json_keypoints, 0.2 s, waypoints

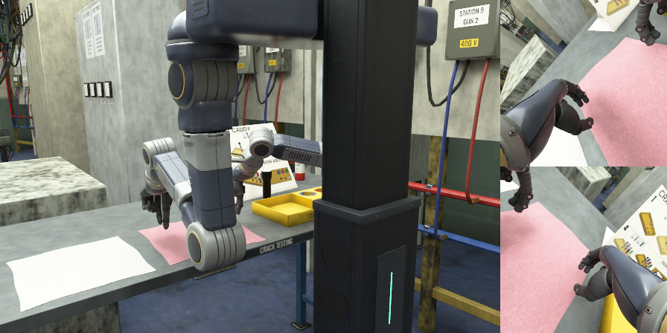R 415 -54 65, 0 1 -100, 100 10 0, 31, tips 15 24 124, 24 70 125, 6 70 125, -10 40 66, -22 39 59. L 433 157 64, 0 0 -100, -97 25 0, 31, tips 15 -23 125, 24 -70 125, 6 -70 125, -10 -40 66, -21 -39 59. Base. Camera -562 563 420, 80 -56 -20, -58 -82 -2
{"right": {"points": [415.0, -55.2, 185.0, 389.7, -56.8, 64.9, 440.5, -51.8, 65.0], "thumb": [15.0, 23.9, 124.4], "index": [23.8, 69.9, 125.4], "middle": [6.0, 70.1, 125.4], "ring": [-9.6, 40.1, 65.7], "little": [-21.6, 38.8, 59.4]}, "left": {"points": [432.9, 156.8, 184.4, 407.8, 163.0, 64.5, 457.6, 150.0, 64.4], "thumb": [14.9, -23.4, 124.5], "index": [23.9, -69.8, 125.4], "middle": [5.8, -69.9, 125.3], "ring": [-9.6, -40.2, 66.4], "little": [-20.8, -39.0, 59.2]}, "base": [0.0, 0.0, 0.000]}

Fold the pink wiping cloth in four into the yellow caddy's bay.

{"right": {"points": [415.2, -55.8, 174.5, 389.8, -57.5, 54.4, 440.7, -52.5, 54.5], "thumb": [15.1, 23.5, 124.5], "index": [23.4, 69.0, 124.9], "middle": [6.0, 70.2, 125.4], "ring": [-9.7, 40.2, 65.9], "little": [-21.2, 39.0, 60.3]}, "left": {"points": [433.4, 158.8, 173.9, 408.4, 164.9, 54.0, 457.9, 152.4, 53.9], "thumb": [15.1, -23.5, 124.5], "index": [23.5, -69.0, 125.0], "middle": [5.8, -70.1, 125.4], "ring": [-9.7, -40.4, 65.9], "little": [-20.6, -39.0, 59.0]}, "base": [0.6, 0.4, 0.000]}
